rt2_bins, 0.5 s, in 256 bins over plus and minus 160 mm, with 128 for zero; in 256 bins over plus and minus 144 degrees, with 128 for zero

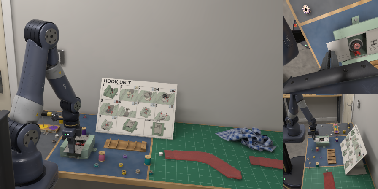R 289 -119 63, -1 0 -100, 100 -1 -1, 6. Base. Camera -907 -490 814, 93 6 -36, 8 -99 6

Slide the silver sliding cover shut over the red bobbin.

0 146 127 128 128 128 128 255 128 128 128
